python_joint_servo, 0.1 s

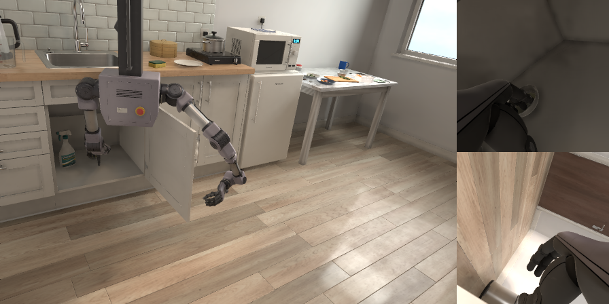R joints -47 46 51 -105 102 -95, -173 -425 143, -20 94 -28, -97 -22 -5, 34, tips 15 22 124, 23 71 125, 5 72 126, -13 72 122, -33 72 109. L joints 5 -1 60 -31 -28 44, 501 294 28, 9 1 -100, -93 -36 -8, 96, tips 15 12 123, 26 -106 124, 5 -106 125, -16 -107 122, -40 -102 103. Torso joints 29. Base. Camera -1740 -186 1199, 89 -19 -42, -15 -98 11
right.servo_j([-0.813, 0.794, 0.887, -1.837, 1.787, -1.657])
right.gripper.move(0.034)
right.move_thumb(0.015, 0.022, 0.124)
right.move_index(0.023, 0.071, 0.125)
right.move_middle(0.005, 0.072, 0.126)
right.move_ring(-0.013, 0.072, 0.122)
right.move_little(-0.033, 0.072, 0.109)
left.servo_j([0.092, -0.016, 1.039, -0.536, -0.488, 0.770])
left.gripper.move(0.096)
left.move_thumb(0.015, 0.012, 0.123)
left.move_index(0.026, -0.106, 0.124)
left.move_middle(0.005, -0.106, 0.125)
left.move_ring(-0.016, -0.107, 0.122)
left.move_little(-0.040, -0.102, 0.103)
torso.move(0.029)
base.move(0.000, 0.000, 0.000)

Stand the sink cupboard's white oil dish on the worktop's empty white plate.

left.servo_j([0.096, -0.015, 1.056, -0.513, -0.507, 0.746])
left.move_index(0.026, -0.105, 0.124)
left.move_ring(-0.016, -0.106, 0.122)
